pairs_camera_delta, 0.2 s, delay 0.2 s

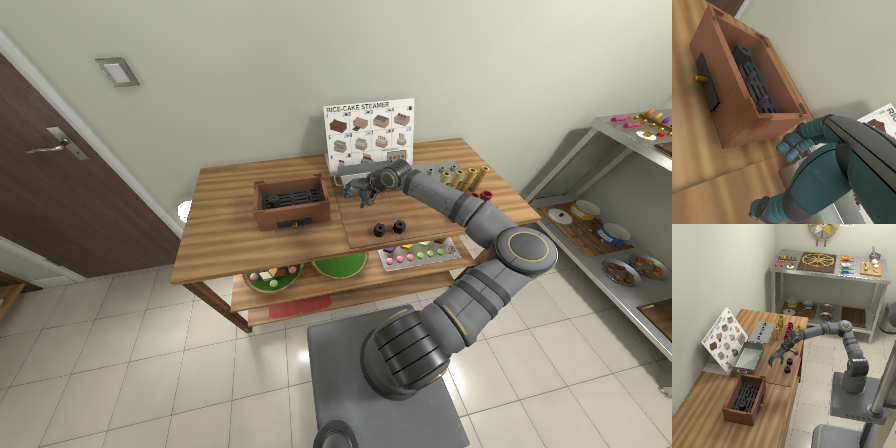R 67 -84 778, -6 57 82, -67 -63 40, 52, tips 13 7 105, 20 71 105, 5 71 105. Base. Camera 711, 0 -62 -79

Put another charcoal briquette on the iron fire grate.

position x=+92 y=+60 z=+15 rotation rx=+0.2 ry=+0.0 rz=+0.1 grip=+1 thumb thumb_x=+0 thumb_y=+0 thumb_z=+0 index index_x=+0 index_y=+0 index_z=+0 middle middle_x=+0 middle_y=+0 middle_z=+0 | base forward=+0 left=+0 turn_left=+0.0
